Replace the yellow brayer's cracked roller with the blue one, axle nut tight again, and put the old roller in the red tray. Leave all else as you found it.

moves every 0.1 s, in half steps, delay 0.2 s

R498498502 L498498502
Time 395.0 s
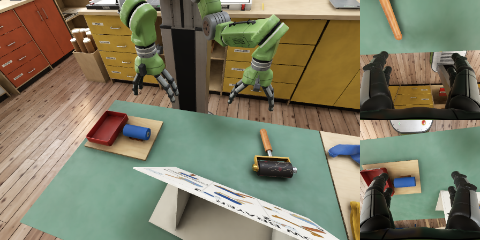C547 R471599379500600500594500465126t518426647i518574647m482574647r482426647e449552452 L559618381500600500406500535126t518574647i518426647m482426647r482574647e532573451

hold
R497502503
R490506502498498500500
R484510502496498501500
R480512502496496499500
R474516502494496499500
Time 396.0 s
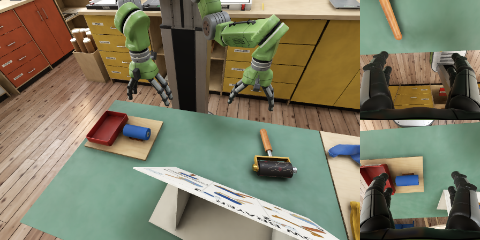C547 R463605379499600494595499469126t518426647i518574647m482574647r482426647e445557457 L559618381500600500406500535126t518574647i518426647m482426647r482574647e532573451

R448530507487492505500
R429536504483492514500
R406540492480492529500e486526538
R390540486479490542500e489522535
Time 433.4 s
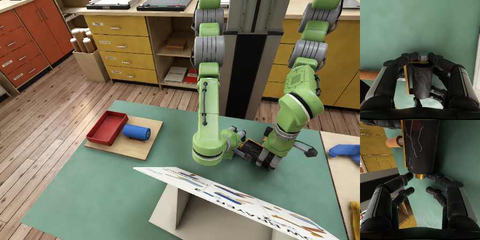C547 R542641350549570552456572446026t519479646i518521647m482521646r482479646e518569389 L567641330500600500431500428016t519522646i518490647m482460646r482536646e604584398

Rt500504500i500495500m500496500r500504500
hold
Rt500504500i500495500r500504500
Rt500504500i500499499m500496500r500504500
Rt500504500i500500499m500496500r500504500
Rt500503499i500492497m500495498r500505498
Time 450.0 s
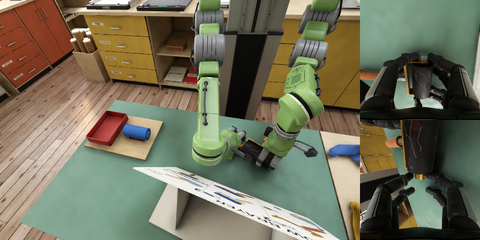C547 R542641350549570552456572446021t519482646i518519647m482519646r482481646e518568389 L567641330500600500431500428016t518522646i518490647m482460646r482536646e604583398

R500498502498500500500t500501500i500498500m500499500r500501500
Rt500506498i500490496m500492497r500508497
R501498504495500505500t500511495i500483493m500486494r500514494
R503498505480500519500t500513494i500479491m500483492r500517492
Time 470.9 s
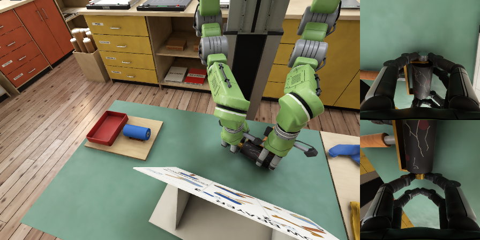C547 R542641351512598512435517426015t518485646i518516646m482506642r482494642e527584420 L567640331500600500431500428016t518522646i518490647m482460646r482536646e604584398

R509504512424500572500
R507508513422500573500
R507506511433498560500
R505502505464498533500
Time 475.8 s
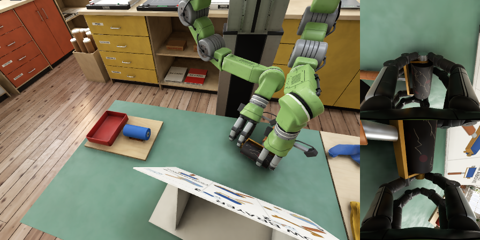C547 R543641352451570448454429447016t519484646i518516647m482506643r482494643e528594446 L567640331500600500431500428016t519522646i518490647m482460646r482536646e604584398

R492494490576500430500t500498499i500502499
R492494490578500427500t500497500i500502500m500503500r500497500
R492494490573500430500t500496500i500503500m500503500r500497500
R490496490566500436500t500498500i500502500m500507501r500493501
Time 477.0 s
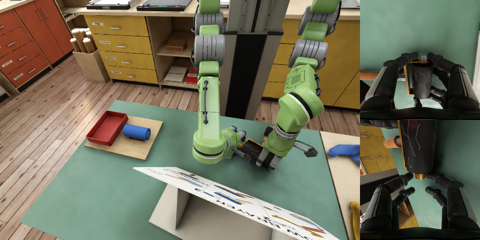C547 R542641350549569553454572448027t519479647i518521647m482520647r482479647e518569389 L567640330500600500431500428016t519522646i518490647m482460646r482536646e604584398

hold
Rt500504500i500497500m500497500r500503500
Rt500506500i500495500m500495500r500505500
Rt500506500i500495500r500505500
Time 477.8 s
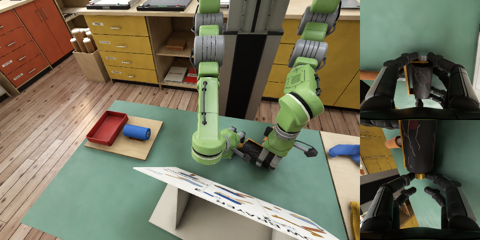C547 R541641350549570552454571447018t519484647i518518647m482516647r482485647e518569390 L567640330500600500431500428016t519522646i518490647m482460646r482536646e604584398

R506494507464500533500t500513494i500481492m500485493r500515493
R507492511458500540500t500515494i500481492m500489495r500511495
R508494510451500546500
R510496510442498554500
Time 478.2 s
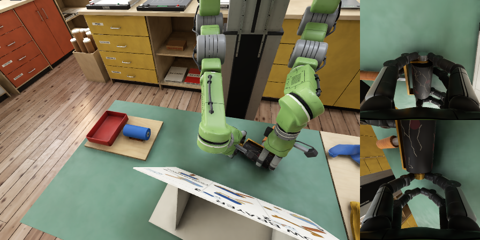C547 R542641350536585538443552437015t519485646i518516646m482506642r482495643e523574406 L567640330500600500431500428016t518522646i518490647m482460646r482536646e604584398

R511496512436498561500
R511500514427500568500
R509504512424500572500
R509506512422500573500
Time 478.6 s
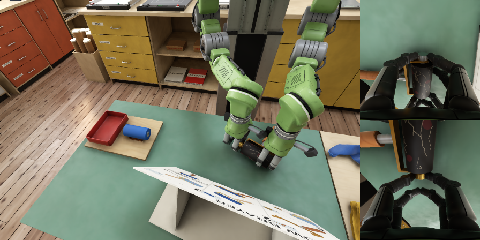C547 R543641351495600496433494426015t519485646i518516646m482506642r482495643e529586433 L567640330500600500431500428016t518522646i518490647m482460646r482536646e604584398

R508506510430498565500
R506502507457498538500
hold
hold
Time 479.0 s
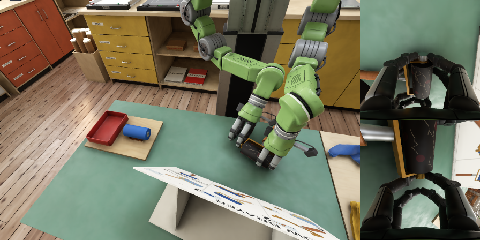C547 R543641352452572450453430446015t519485646i518516646m482506642r482495643e528594446 L567640331500600500431500428016t518522646i518490647m482460646r482535646e604584398

hold
hold
Rt500509497i500487496m500494498r500506498
R500498500505500495500t500502499i500497499m500499499r500501499
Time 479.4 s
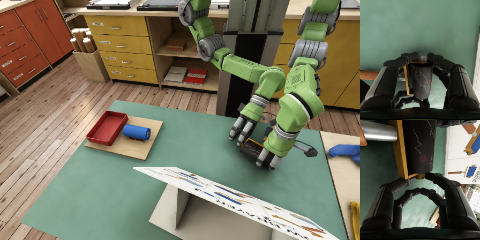C547 R543641352451569448454428448015t519485646i518516646m482506642r482495643e528594446 L567640331500600500431500428016t518522646i518490647m482460646r482535646e604584398

R495496497532502468500t500499500i500501500m500501500r500499500
R492494494561502443500t500499500i500502500m500501500r500499500
R492494492576500430500t500499500i500502500m500502500r500498500
R492494490578500427500t500498500i500502500m500502500r500498500
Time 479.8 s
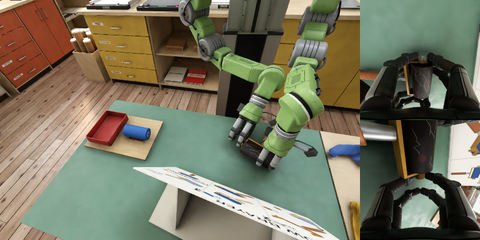C547 R543641352462584460444445438018t519483647i518517646m482508643r482493643e529590442 L567640331500600500431500428016t518522646i518490647m482460646r482536646e604584398

R492494490573500430500t500496499i500504499m500507501r500492501
R490496490566500436500i500503500m500509503r500490503
R490498492559500444500i500501500m500509503r500490503
R492500494553500451500t500499500m500507502r500493502
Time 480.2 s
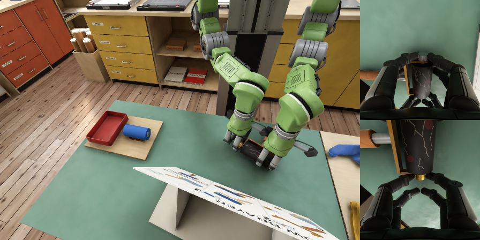C547 R542641351511599512433517427024t519480646i518521646m482511643r482489644e527578417 L567640330500600500431500428016t518522646i518490647m482460646r482535646e604584398

R495500495547500455500m500505501r500495501
R495502497540502460500m500503501
R496498499523502476500
R498496500506500492500
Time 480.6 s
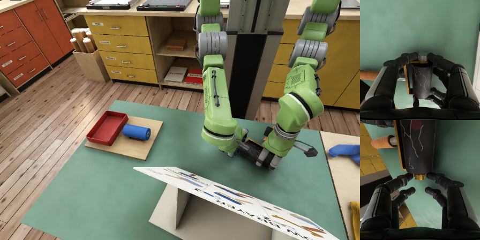C547 R542641350544576547449565443026t519479646i518521646m482520646r482480646e519569392 L567640330500600500431500428016t518522646i518490647m482460646r482535646e604584398

hold
hold
Rt500502500i500498500m500498500r500502500
R500500502t500504500i500496500m500495500r500504500
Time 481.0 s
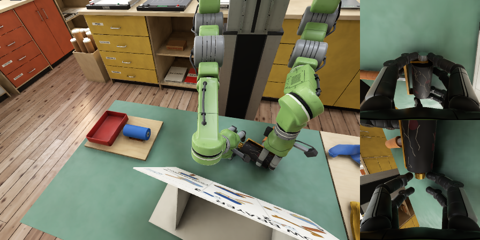C547 R542641350549570552454572448026t519479646i518521646m482521646r482479646e518569389 L567640330500600500431500428016t518522646i518490647m482460646r482536646e604584398

Ri500496500
Rt500504500i500496500m500495500r500504500
Rt500504500i500496500m500496500r500504500
R500498502497500505500t500499500i500499500m500499500r500500501
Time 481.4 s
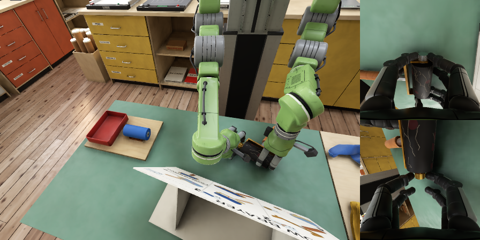C547 R542641350549570552453571448020t519482646i518518646m482517646r482482646e518569390 L567640330500600500431500428016t518522646i518490647m482460646r482535646e604584398

R503498503482500518500t500504498i500492497m500493497r500506497
R506496507464500533500t500510496i500485494m500487494r500513494
R507492511458500540500t500514495i500481492m500482492r500518492
R509494512451500546500t500513495m500487494r500513494
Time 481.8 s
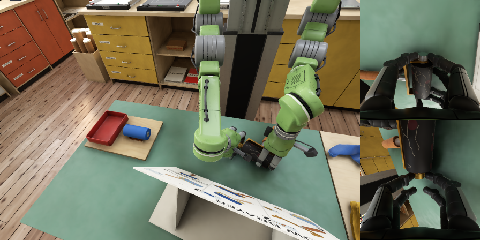C547 R542641350542579545447562442017t519483646i518516646m482512645r482486645e521572400 L567640330500600500431500428016t518522646i518490647m482460646r482535646e604584398

R511496512442500554500t500513495i500481492r500510496
R511498512434500562500m500491496
R511500512429498567500
R509504514424498572500
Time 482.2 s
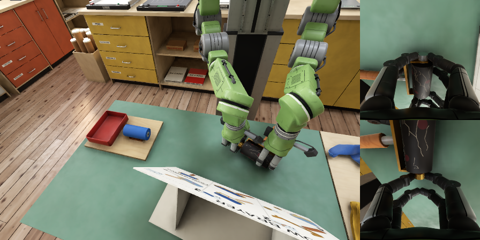C547 R542641351508599508433511427015t519484646i518516646m482505642r482494642e529583426 L567640331500600500431500428016t518522646i518490647m482460646r482535646e604584398

R509508512422500573500
R508506510430498565500
R506504507459498538500
hold
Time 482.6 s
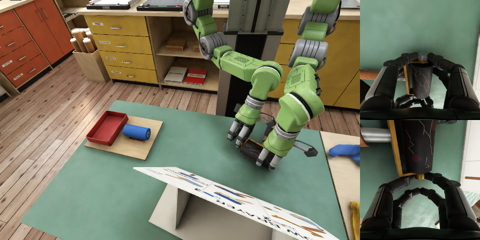C547 R543641352459580457446440441015t519484646i518515646m482505643r482494643e528593445 L567640331500600500431500428016t518522646i518490647m482460646r482535646e604584398

hold
hold
hold
R500500502498500500500t500509497i500488496m500494498r500506498 Lt500486495i500522489m500525495r500477494
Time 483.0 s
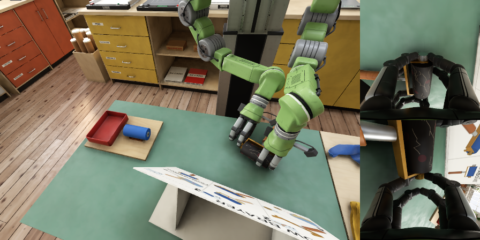C547 R543641352451570448453428448015t519484646i518515646m482505643r482494643e528594446 L567640331500600500431500428016t518522646i518490647m482460646r482535646e604584398

R498498500503500495500t500502499i500497499m500498499r500501499 Lt500477490i500532480m500538489r500465488
R496496499532502470500t500499500i500501500m500501500r500499500 Lt500476489i500534478m500540487r500463487
R490494494563502443500t500499500i500501500m500501500r500499500 Lr500463487
R492494490576500430500t500498500i500501500m500502500r500498500 Lt500476489
R492494490578500427500t500497500i500502500m500503500r500498500
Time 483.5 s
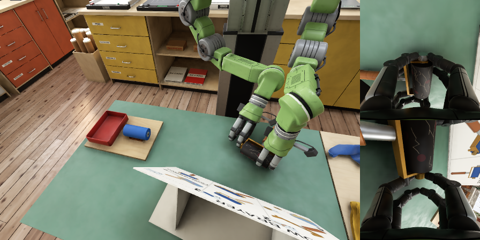C547 R543641352462583460443445439018t519483646i518517646m482507643r482492643e529590442 L567640331500600500431500428015t518521646i518491646m482461646r482535646e604584398

R492494490573500430500t500496500i500502500m500503500r500497500
R492496490568500436500t500498500
R492498492559500444500m500507502r500493502
R492500494551500452500i500501500m500509503r500492503
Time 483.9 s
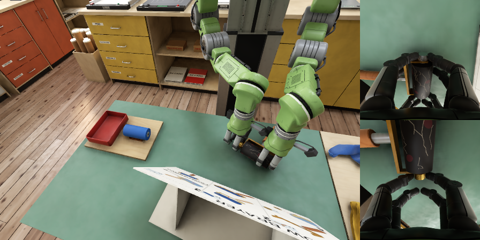C547 R542641351511599512433517428024t519479646i518519646m482509643r482490643e527578416 L567640330500600500431500428015t518521646i518491646m482460646r482535646e604584398

R493502495548500457500i500501500m500509503r500492503
R493500497542502460500m500506502r500494502
R498498498523502476500i500501500m500504501r500496501
hold
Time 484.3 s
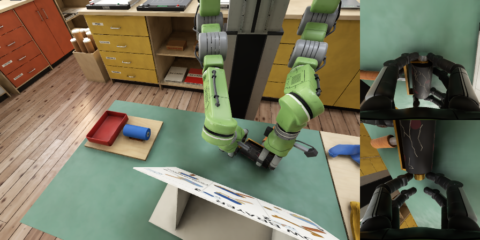C547 R542641350544576548448565444026t519479646i518520646m482518646r482482646e519569391 L567640330500600500431500428014t518521646i518491646m482460646r482535646e604584398

R501496504500500500500
hold
hold
hold
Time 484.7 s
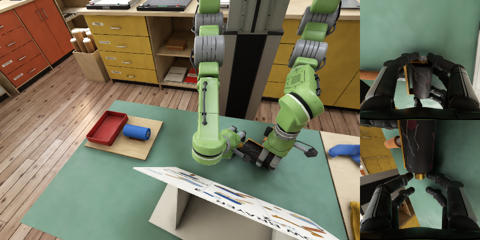C547 R542641350549570552453572449026t519479646i518521647m482521646r482479646e518569389 L567640330500600500431500428014t518521645i518491646m482461646r482535646e604584398

hold
L500500502
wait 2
R500500502t500505500i500495500m500495500r500505500
R503500503
Ri500495500m500495500r500505500
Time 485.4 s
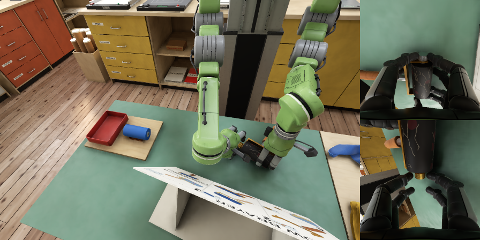C547 R542641350549570552453572449025t519480646i518521647m482520647r482480647e518569389 L567640330500600500431500428014t518521645i518491646m482460646r482535646e604584398

Rt500504500i500495500m500496500r500504500
R498500502t500504499i500493498m500494498r500506498
R497500505t500509496i500485494m500487494r500513494
Rt500513494i500480491m500483492r500517492
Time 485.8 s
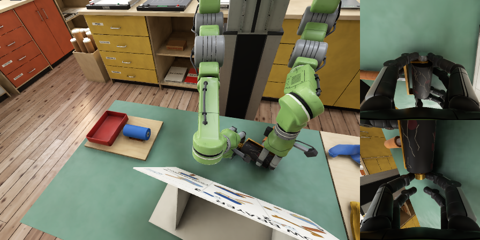C547 R542641350549570552453572449017t519484647i518517647m482514646r482486646e518569389 L567640330500600500431500428014t518521645i518491646m482460646r482535646e604584398

R497498507497500503500
R499498506481500517500t499514495i500480492m500490496r500510496
R502496508464500533500
R505494511456500541500
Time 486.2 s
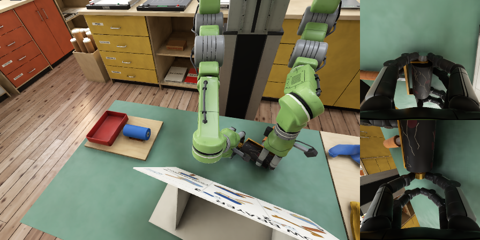C547 R541641350545575548449566445015t519484646i518515646m482506642r482494642e520571394 L567641330500600500431500428014t518521645i518490646m482460646r482535646e604584398

R505494513451500548500
R507498513443500556500
R507500515434500562500t500512495i500482493m500492497r500508497
R507502515429498569500i500483493m500493497r500507497
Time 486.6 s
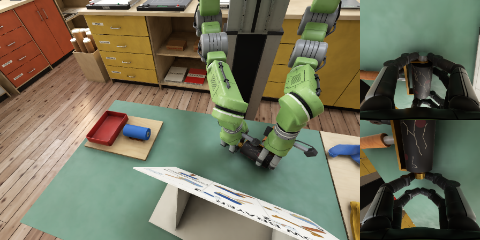C547 R542641351514598515433520428015t518485647i518516646m482506643r482494643e527580419 L567640331500600500431500428014t518521645i518491646m482460646r482535646e604584398

R507504515424498574500t500511495i500484493m500494497r500506497
R505508515420500575500t500511496i500485494m500495498r500505498
R503506512428498565500t500510496
R501502506459496538500t500511495i500483493m500493497r500507497
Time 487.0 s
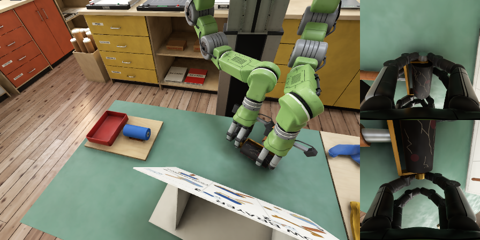C547 R542641352463585462442447438015t519485646i518516646m482506643r482494643e528591443 L567640331500600500431500428014t518521645i518491646m482461646r482535646e604584398

R499500504484498512500
Re499526504
Rt499512495e500524500
R498498502500500502500t499514495i500482493m500491496r500509496
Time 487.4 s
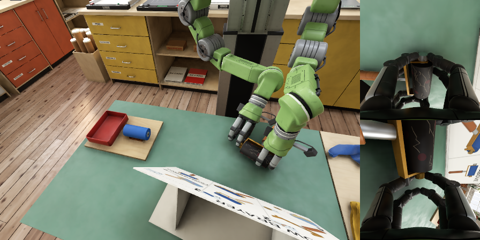C547 R542641352451570447453428449015t519484646i518516646m482506643r482494643e527595447 L566641331500600500431500428014t518521645i518491646m482460646r482535646e604584398

Ri500482492
hold
Rt500509496i500488495m500494497r500506497
R502498500t500502499i500497499m500499499r500501499
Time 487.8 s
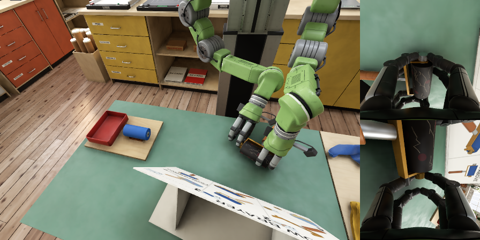C547 R543641352451569447453428449015t519485647i518515646m482506643r482494643e527596447 L567640331500600500431500428014t518521645i518491646m482460646r482535646e604584398

R502498498510502492500t500499500i500501500m500501500r500499500
R497496495539502465500t500499500i500502500m500501500r500499500
R494494493566502438500t500498500i500502500m500502500r500498500e514474442
R493494489576500428500t500497500i500502500m500503500r500497500
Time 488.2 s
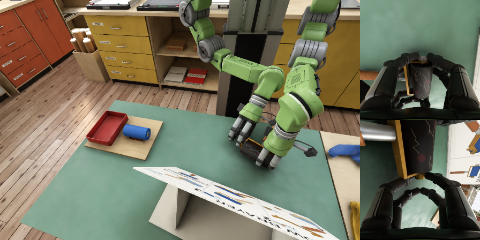C547 R542641352459581457445441441019t519483647i518518647m482507643r482493644e528594444 L567640331500600500431500428014t518521645i518491646m482460646r482535646e604584398

R493492489567498434500t500496500i500504500m500508501r500492501
R494490493538498461500i500503500m500510502r500490502
R498492498513500487500i500502500m500510503r500490503
Rm500507502r500493502
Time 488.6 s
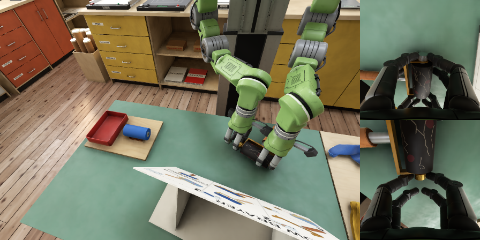C547 R542641351499600498432498427026t519479647i518521647m482514644r482486644e529586428 L567641330500600500431500428014t518521645i518490646m482460646r482535646e604584398

hold
hold
Rm500501500r500499500
Rt500504500i500496500m500497500r500503500
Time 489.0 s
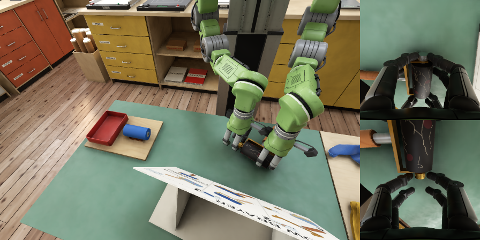C547 R542641351500600500432500427027t519479647i518522647m482520646r482480646e529586427 L567640330500600500431500428014t518521645i518491646m482460646r482535646e604584398

Rt500505500i500495500m500496500r500504500
Rt500505500i500495500
Rt500505500i500495500m500496500r500504500 Li499533479m499540487r499463487
Rt500502499i500497499m500499500r500501500
Rt500507497i500490496m500492497r500508497
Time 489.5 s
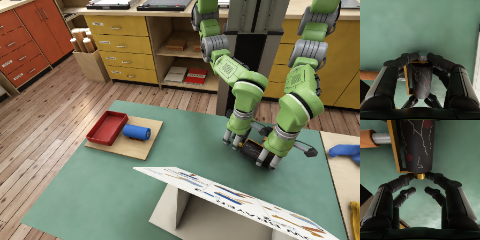C547 R542641351500600500432499427019t519483647i518518647m482517646r482483646e529586427 L567640330500600500431500428014t518521645i518491646m482461646r482535646e604584398

Rt500512495i500483493m500485494r500515494
Rt500514494i500480491m500483492r500517492
Rt500514494m500487494r500513494
Rt500515494i500480491m500491496r500509496
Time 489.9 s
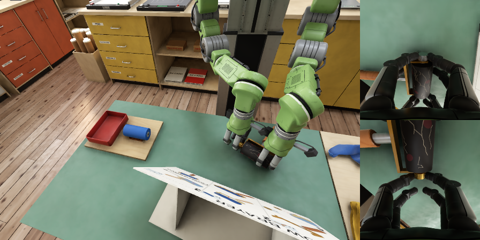C547 R542641351500600500432500427016t519485646i518516646m482507643r482493643e529586427 L567641330500600500431500428014t518521645i518491646m482460646r482535646e604584398

Ri500480492
R498498502
R499498504
R497498505
R499500506492500508500
R502504510463500537500 Lt501477490i499533480m499540487r499463488
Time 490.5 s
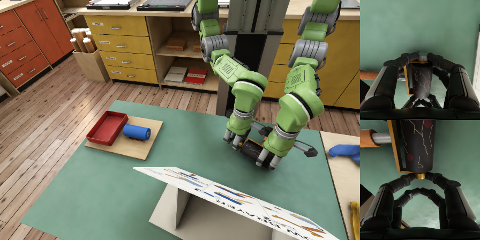C547 R542641351500600499432499427015t519485646i518516646m482506642r482494642e529586427 L567640330500600500431500428014t518521645i518491646m482461646r482535646e604584398

R505504515434500562500 Li499533479m499540487r499463487
R506506517422500573500 Li499533479m499540487r499463487
R505506513430500565500 Li499533479m499540487r499463487
R504504507457498538500t499513495m500492497r500508497 Li499533479m499540487r499463487
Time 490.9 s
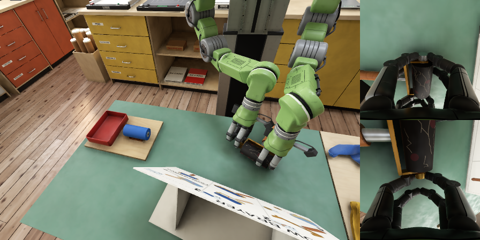C547 R542641352463585462442447438015t519485646i518516647m482506642r482494642e528594443 L567640331500600500431500428014t519521645i518491646m482461646r482535646e604584398

Li499533479m499540487r499463487
hold
Rt500513495i500482492m500493497r500507497
R500498502t500512495i500483493m500494497r500506497
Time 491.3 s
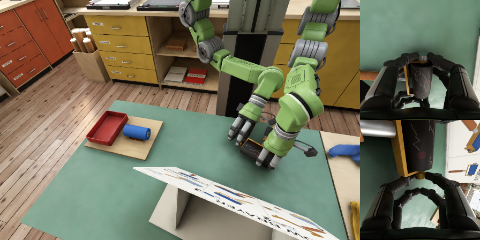C547 R542641352451569448453428449015t518485647i518516646m482506643r482494643e527597447 L567640331500600500431500428014t519521645i518490646m482461646r482535646e604584398

Rm500495498r500505498
R498498502t500511496i500485494
R497500505m500496498r500504498
R492500508502500498500
R488498511506500492500
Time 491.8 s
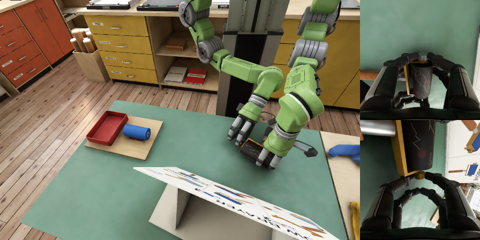C547 R542641353451570448453428449015t518485647i518516646m482506643r482494643e527597448 L567640331500600500431500428014t519521645i518490646m482461646r482535646e604584398

R487498513515500486500t500511496i500486495
R484500512526500478500m500496499r500504499
R483500508534500470500
R485498505536500467500t500510496m500497499r500503499
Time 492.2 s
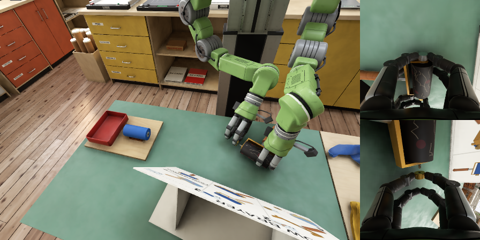C547 R539642355459580456446440441015t518485647i518516647m482506643r482494643e525595449 L567640331500600500431500428014t519521645i518491646m482461646r482535646e604584398

R487498505535500465500i499487495
R485500507537500465500t500509497i499488496m500499499r500501499
R485498505536500467500t500508497i499489496
R487500505534500470500i499489496
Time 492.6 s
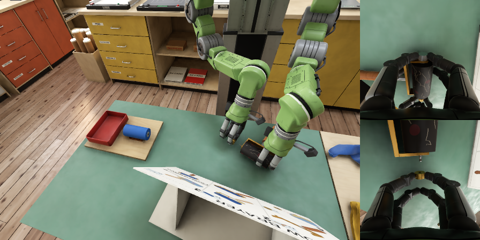C547 R536642357482596480435473429015t518485647i518516647m482507644r482493644e526591443 L567640330500600500431500428014t519521645i518491646m482461646r482535646e604584398

R489504505529502475500i499489496
R495508503517502484500t500509496i499488495m500498499r500502499
R498508502i499487495m500497499r500503499
R501506504t500510496i499486495
